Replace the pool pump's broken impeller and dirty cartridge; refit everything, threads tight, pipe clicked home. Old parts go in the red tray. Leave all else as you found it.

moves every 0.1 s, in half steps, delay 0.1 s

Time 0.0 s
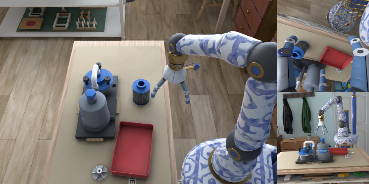C552 R538713421501600500478500402142t500418647i571541647m429541647e581613363

hold
R500494500
R500480500e500482500
R500464500e500464500
R500456500e500456500
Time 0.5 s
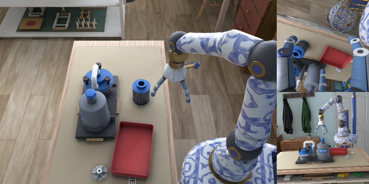C552 R538710421501600500478500402142t500418647i571541647m429541647e581611362

R500458500e500458500
R500466500e499460503
R500482500e499476503
hold
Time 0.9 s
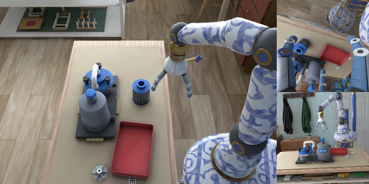C552 R538701421501600500478500402142t500418647i571541647m429541647e581602363

hold
hold
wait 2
B500497500
B501491500
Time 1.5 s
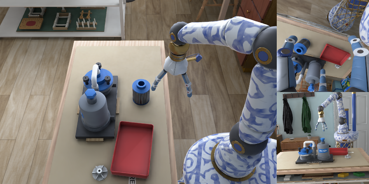C552 R538701421501600500478500402142t500418647i571541647m429541647e581601363

B502482500
B503474500
B504468500
B504462500
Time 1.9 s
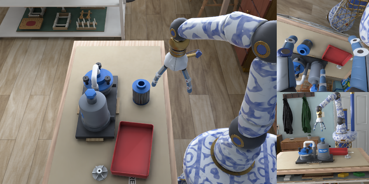C552 R539701428501600500478500402142t500418647i571541647m429541647e582601370

B504456500
B505451499
B506448499
B506445500
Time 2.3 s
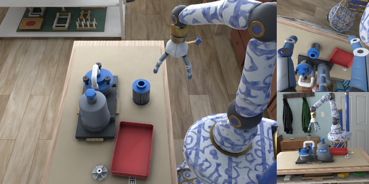C552 R542701450501600500478500402142t500418647i571541647m429541647e584601395

B506443500
B506443500
R500500500 B506445500
B506447500
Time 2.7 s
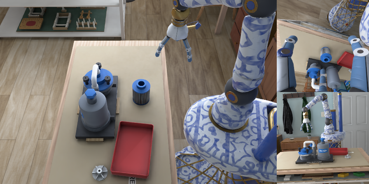C552 R544701472501600500478500402142t500418647i571541647m429541647e587601414

B506450499
B505453500
B504458500
B504465500
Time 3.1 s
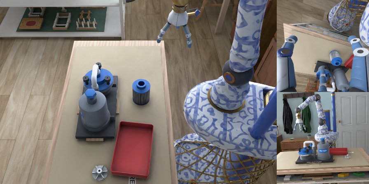C552 R547702497501600500478500402142t500418647i571541647m429541647e590601441

B503472500
B502479500
B501486500
hold
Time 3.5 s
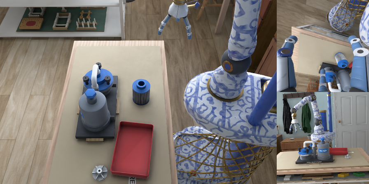C552 R549702509501600500478500402142t500418647i571541647m429541647e591601451

hold
hold
hold
hold
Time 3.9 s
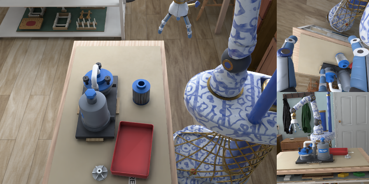C552 R549701509501600500478500402142t500418647i571541647m429541647e591601451

hold
R484500490500520500500t500502500i498499500m502499500
R465500482500542500500t500508500i493496500m507496500
R445500474500564500500t500512500i490494500m510494500
